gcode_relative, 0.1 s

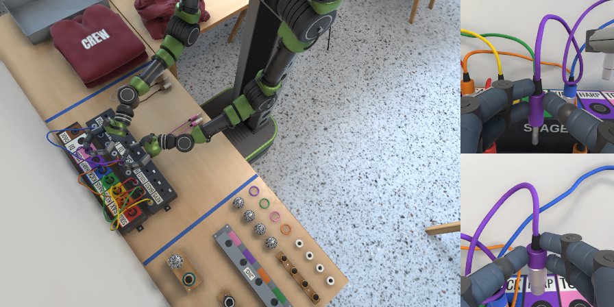R 760 -17 946, 99 1 -17, 1 -100 5, 10, tips 0 -15 144, 12 10 146, -12 13 146. L 685 85 900, 100 0 -1, 0 -100 -6, 6, tips 0 12 145, 12 -10 146, -12 -12 147. Base. Camera 693 557 2020, -29 -22 -93, -77 63 9

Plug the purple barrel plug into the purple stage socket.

T1 G91 G1 X1.0 Y0.0 Z-9.6 A0.0 B0.0 C0.0 S0.0
T2 G91 G1 X0.9 Y0.0 Z-6.8 A0.0 B0.0 C0.0 S0.0
